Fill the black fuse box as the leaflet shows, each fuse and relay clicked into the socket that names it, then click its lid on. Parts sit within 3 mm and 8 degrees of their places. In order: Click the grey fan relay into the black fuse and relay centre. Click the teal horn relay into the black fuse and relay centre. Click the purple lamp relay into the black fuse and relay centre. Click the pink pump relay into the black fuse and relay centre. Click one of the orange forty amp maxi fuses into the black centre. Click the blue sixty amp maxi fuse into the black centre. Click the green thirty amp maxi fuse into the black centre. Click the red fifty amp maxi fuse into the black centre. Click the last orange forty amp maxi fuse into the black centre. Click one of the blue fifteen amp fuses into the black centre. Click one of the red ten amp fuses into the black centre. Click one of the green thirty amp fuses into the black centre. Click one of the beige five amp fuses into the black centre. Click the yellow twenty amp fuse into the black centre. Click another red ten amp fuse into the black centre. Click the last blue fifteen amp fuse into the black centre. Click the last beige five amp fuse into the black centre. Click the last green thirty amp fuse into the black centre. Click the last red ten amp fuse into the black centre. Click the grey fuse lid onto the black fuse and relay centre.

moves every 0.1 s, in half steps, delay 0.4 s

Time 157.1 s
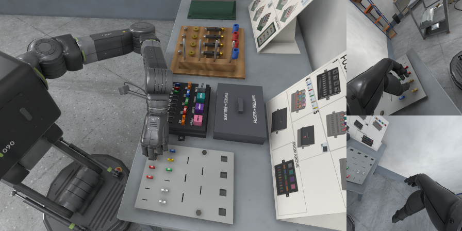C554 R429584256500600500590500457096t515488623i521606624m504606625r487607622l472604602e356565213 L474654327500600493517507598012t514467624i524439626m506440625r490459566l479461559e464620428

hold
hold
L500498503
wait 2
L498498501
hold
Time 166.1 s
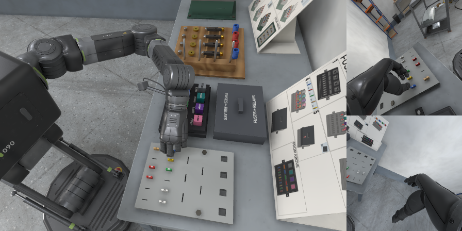C554 R429584256500600500590500457096t515488623i521606624m504606625r487607622l472604602e356565213 L488652327499600493518507598013t515467625i524439625m506439625r490460566l478461558e466619425

hold
hold
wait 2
L498498504
hold
hold
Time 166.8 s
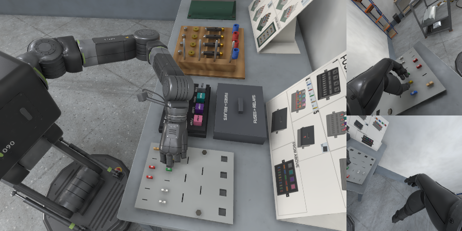C554 R429584256500600500590500457096t515488623i521606624m504606625r487607622l472604602e356565213 L488656323500600493518507598013t515467625i524439625m506439625r490460566l479461559e467622421

hold
L497506500
L497512500
L497516500
L498516501500498500500t500496500i500502500m500503500
L498512501t500494500i500504500m500505500
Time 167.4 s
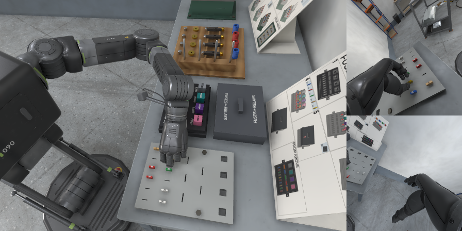C554 R429584256500600500590500457096t515488623i521606624m504606625r487607622l472604602e356565213 L488656324500600493518507598013t515467625i524439625m506439625r490460566l479461559e467622421

L498506501t500494500i500504500m500505500
Lt500494500i500505500m500505500
Lt500494500i500505500m500505500
Lt500499499i500503500m500501499
L498500501t501493497i499501499m500502498
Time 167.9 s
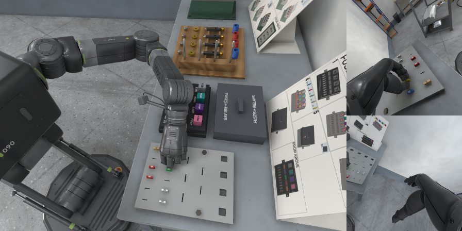C554 R429584256500600500590500457096t515488623i521606624m504606625r487607622l472604602e356565213 L487660324499600493517507598006t515463625i524442625m506443625r490460566l479461559e467624422

Lt501488495i498503498m500504497r500500498l500500498
Lt502485495i498504498m500506497r500500497
L497496500i499505498l501500497
L497486500t501488496r500500497
L498472501r500500497l501499498
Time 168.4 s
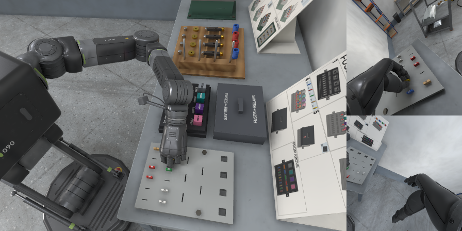C554 R429584256500600500590500457096t515488623i521606624m504606625r487607622l472604602e356565213 L487661324500600493517507598002t515461625i524444625m506445625r490460566l479461559e466624422

L499454508l500500498e504476505
L501440524r500500497l500500498
L500446558
L504460592r500499497l500499498
L504480612
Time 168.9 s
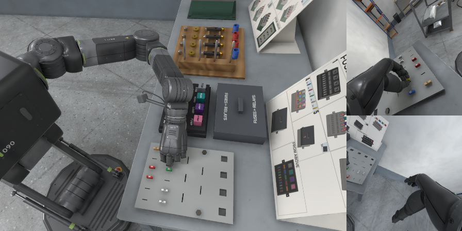C554 R429584256500600500590500457096t515488623i521606624m504606625r487607622l472604602e356565213 L487657324499600493517507598001t515460624i524444625m507445625r490460561l479460555e467623422

L505492616
L506498617r500499498l500499498
L507498615
L505500616
L506500613r499499499
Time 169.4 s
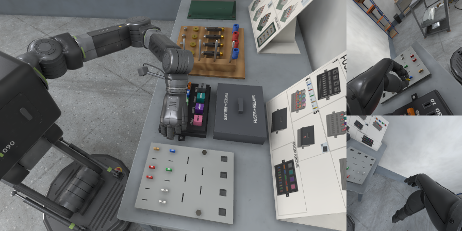C554 R429584256500600500590500457096t515488623i521606624m504606625r487607622l472604602e356565213 L489648344500600493517507598001t515460624i524444625m507445625r490459558l479459553e460617434

L504502599
L503508577
L501514550
L501516527
L500510510
